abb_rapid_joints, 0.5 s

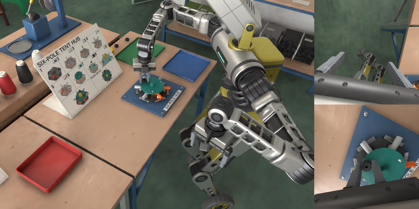R joints 86 55 -97 114 -97 81 154, 396 -217 74, 0 0 -100, -100 7 0, 27. L joints 136 95 -110 129 -76 113 -106, 271 377 240, 0 0 -100, 60 -80 0, 110. Torso joints 391. Base. Camera 558 859 997, -15 -68 -71, -98 18 4
T_ROB_R: MoveAbsJ [85.5,54.7,-96.9,114.1,-96.7,81.4,153.8], vmax, fine, tool0;
T_ROB_R: g_MoveTo 27.0;
T_ROB_L: MoveAbsJ [136.3,95.4,-110.0,128.7,-76.0,112.7,-106.0], vmax, fine, tool0;
T_ROB_L: g_MoveTo 110.0;
Set_torso [390.9];
Set_base [0.0,0.0,0.0];

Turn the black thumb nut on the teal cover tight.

T_ROB_R: MoveAbsJ [87.0,54.5,-98.5,114.0,-96.1,80.8,109.3], vmax, fine, tool0;
T_ROB_R: g_MoveTo 33.9;
T_ROB_L: MoveAbsJ [136.4,95.2,-109.8,128.6,-75.7,112.9,-105.9], vmax, fine, tool0;
Set_torso [389.5];
